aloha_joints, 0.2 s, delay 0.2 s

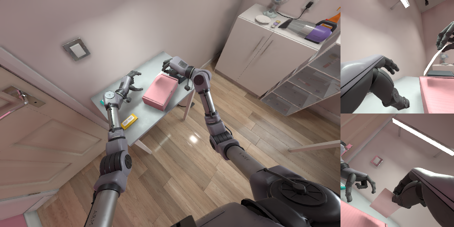R joints 28 12 99 60 -49 -36, 685 -198 192, 63 45 -64, 52 37 77, 0, tips 15 41 124, 21 51 126, 5 51 125, -12 43 57, -28 40 52. L joints 47 -11 50 68 -42 -42, 748 -49 99, 28 -77 -57, -75 19 -63, 78, tips 15 -1 124, 25 -93 126, 5 -93 126, -11 -40 66, -27 -38 59. Torso joints 456. Base. Camera 216 -25 668, 39 -17 -90, -41 -91 0
[0.818, -0.190, 0.864, 1.180, -0.726, -0.738, 0.81, 0.015, -0.001, 0.124, 0.025, -0.093, 0.126, 0.005, -0.093, 0.126, -0.011, -0.040, 0.066, -0.027, -0.038, 0.059, 0.481, 0.217, 1.723, 1.042, -0.864, -0.625, 0.00, 0.015, 0.041, 0.124, 0.021, 0.051, 0.126, 0.005, 0.051, 0.125, -0.012, 0.043, 0.057, -0.028, 0.040, 0.052, 0.456, 0.000, 0.000, 0.000]

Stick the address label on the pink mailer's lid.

[0.819, -0.191, 0.864, 1.181, -0.725, -0.738, 0.80, 0.015, -0.001, 0.124, 0.025, -0.092, 0.126, 0.005, -0.094, 0.126, -0.011, -0.040, 0.066, -0.027, -0.038, 0.059, 0.495, 0.118, 1.730, 1.012, -0.945, -0.663, 0.00, 0.017, 0.059, 0.117, 0.020, 0.040, 0.121, 0.005, 0.043, 0.121, -0.012, 0.043, 0.057, -0.027, 0.040, 0.052, 0.456, 0.000, 0.000, 0.000]
